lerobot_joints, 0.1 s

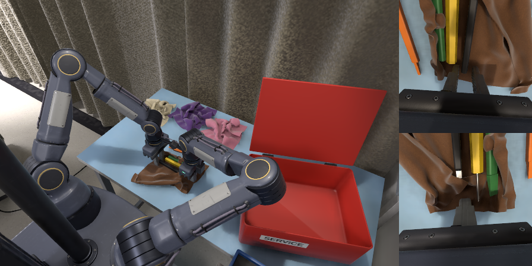R joints 29 56 58 114 -74 70 -20, 405 -116 15, 0 0 -100, 100 1 0, 0. L joints -9 44 18 111 -46 46 -28, 401 53 18, 0 0 -100, -100 -1 0, 23. Torso joints 515. Base. Camera -66 -451 868, 59 38 -72, 54 -84 0
{"right_j1.pos": 28.5, "right_j2.pos": 56.1, "right_j3.pos": 57.9, "right_j4.pos": 114.2, "right_j5.pos": -73.7, "right_j6.pos": 69.6, "right_j7.pos": -19.5, "right_grip.pos": 0, "left_j1.pos": -9.2, "left_j2.pos": 43.5, "left_j3.pos": 18.2, "left_j4.pos": 110.9, "left_j5.pos": -45.5, "left_j6.pos": 45.5, "left_j7.pos": -28.4, "left_grip.pos": 21, "t1.pos": 515.0, "forward.pos": 0.0, "left.pos": 0.0, "turn_left.pos": 0.0}

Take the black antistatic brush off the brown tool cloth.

{"right_j1.pos": 28.6, "right_j2.pos": 56.2, "right_j3.pos": 57.8, "right_j4.pos": 114.3, "right_j5.pos": -73.9, "right_j6.pos": 69.4, "right_j7.pos": -19.4, "right_grip.pos": 2, "left_j1.pos": -9.2, "left_j2.pos": 43.6, "left_j3.pos": 18.2, "left_j4.pos": 110.9, "left_j5.pos": -45.5, "left_j6.pos": 45.5, "left_j7.pos": -28.4, "left_grip.pos": 16, "t1.pos": 514.7, "forward.pos": 0.1, "left.pos": 0.0, "turn_left.pos": 0.0}
